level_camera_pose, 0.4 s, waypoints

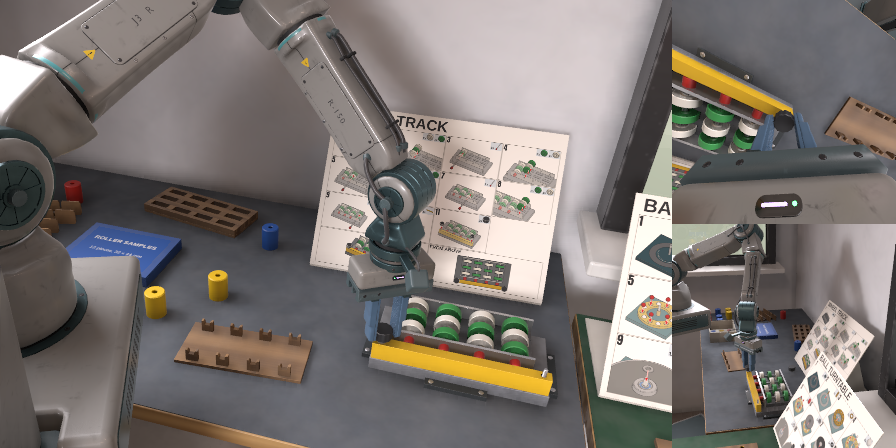R 109 576 712, 0 100 0, -95 0 -32, 28. Base. Camera 648, 3 50 87, 100 -7 0
R527644428500600500405500468028 B500500500

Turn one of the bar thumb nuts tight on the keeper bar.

R527644428500600500416500555016
